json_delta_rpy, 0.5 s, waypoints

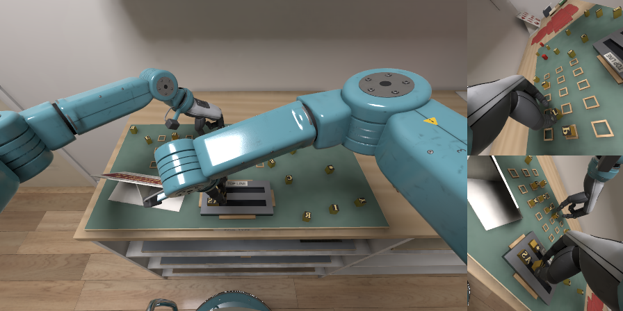R 375 26 74, -18 -31 -93, 98 0 -19, 4, tips 15 33 124, 15 61 126, 7 45 64. L 583 68 66, 0 0 -100, -41 91 0, 11, tips 15 -28 125, 15 -65 125, 6 -44 74. Base. Head 0 52. Camera 143 0 520, 62 0 -78, 0 -100 0

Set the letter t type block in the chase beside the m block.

{"right": {"position": {"x": 0.0, "y": 2.0, "z": -16.0}, "rotation": {"roll": 0.0, "pitch": -2.3, "yaw": 0.5}, "grip": 0.00, "thumb": {"thumb_x": 0.7, "thumb_y": 6.8, "thumb_z": -1.5}, "index": {"index_x": 0.9, "index_y": -7.6, "index_z": -2.5}, "middle": {"middle_x": -0.1, "middle_y": -0.6, "middle_z": 0.6}}, "left": {"position": {"x": 0.2, "y": 0.0, "z": -0.9}, "rotation": {"roll": 0.2, "pitch": -0.2, "yaw": 0.0}, "thumb": {"thumb_x": -0.2, "thumb_y": 0.6, "thumb_z": -0.3}, "index": {"index_x": -0.2, "index_y": -0.3, "index_z": -0.1}, "middle": {"middle_x": -0.1, "middle_y": 0.5, "middle_z": 0.0}}, "base": {"forward": 0.1, "left": -0.4, "turn_left": 0.0}, "head": {"pan": -0.2, "tilt": 0.0}}
